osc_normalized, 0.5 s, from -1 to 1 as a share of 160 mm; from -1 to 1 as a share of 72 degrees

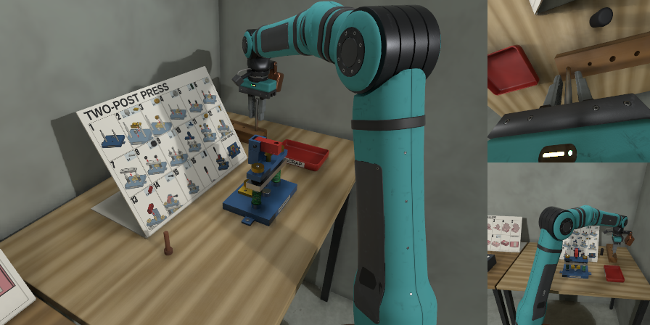R 453 -636 96, 0 0 -100, 94 -34 0, 25. Camera 245 383 530, 20 -84 -51, -97 -24 1

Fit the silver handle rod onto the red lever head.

[0.004, 0.001, 0.002, 0.002, 0.002, 0.000, 0.99]
